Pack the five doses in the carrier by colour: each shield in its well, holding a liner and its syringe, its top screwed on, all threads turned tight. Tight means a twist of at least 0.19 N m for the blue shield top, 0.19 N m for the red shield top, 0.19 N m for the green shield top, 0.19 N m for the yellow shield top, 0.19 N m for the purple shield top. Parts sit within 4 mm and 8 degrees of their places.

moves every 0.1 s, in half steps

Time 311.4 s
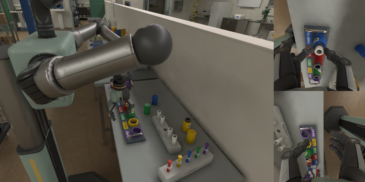C529 R485625413500600500404500471057t500462645i523536646m500537647r477536646e511525351 L483650514498600494597503525023t500521645i523422645m500480646r477419644e431546559

L498488496
L501472494t500502500m500498500
L514460481t500507500i500494497m500494500r500495497
L527456466t500511500i500486492m500490500r500488493
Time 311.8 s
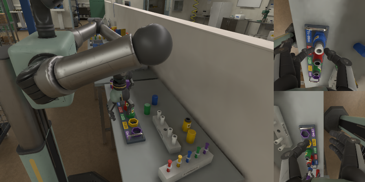C529 R485625413500600500404500471057t500462645i523536646m500537647r477536646e511525351 L483647514498600494597503525025t500522645i523422645m500479646r477419644e432544559

L544468448502500502500t500508500i500483490m500493500r500483489
L559482433i500487491r500485490
L566492424i500489492r500491493e596480444
L568494422i500492494r500495495
